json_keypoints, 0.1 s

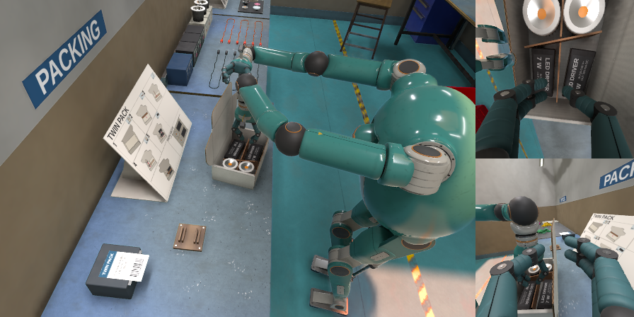R 659 -119 273, -3 100 2, 100 3 -3, 30, tips 0 -24 146, 12 23 147, -12 23 146. L 560 -13 98, -9 0 -100, 100 2 -9, 22, tips 0 20 145, 12 -19 146, -12 -19 146. Base. Camera 355 892 901, 18 -69 -70, -95 -30 5
{"right": {"points": [662.6, -239.2, 270.8, 633.6, -120.2, 273.9, 683.5, -118.4, 272.3], "thumb": [0.0, -24.1, 145.6], "index": [11.5, 23.1, 146.9], "middle": [-11.5, 22.7, 146.4]}, "left": {"points": [570.4, -12.5, 217.3, 581.2, -12.6, 95.9, 539.0, -13.6, 99.5], "thumb": [0.0, 20.2, 145.0], "index": [11.5, -19.3, 146.3], "middle": [-11.5, -19.2, 146.4]}, "base": [0.0, 0.0, 0.000]}

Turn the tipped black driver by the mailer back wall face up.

{"right": {"points": [662.9, -239.5, 270.5, 634.1, -120.4, 273.5, 683.7, -118.8, 272.0], "thumb": [0.0, -23.6, 145.7], "index": [11.5, 22.6, 146.8], "middle": [-11.5, 22.6, 146.4]}, "left": {"points": [573.5, -12.6, 191.9, 584.4, -13.1, 70.7, 543.7, -14.4, 73.9], "thumb": [0.0, 18.8, 145.1], "index": [11.5, -17.9, 146.2], "middle": [-11.5, -17.3, 146.3]}, "base": [0.1, 0.0, 0.000]}
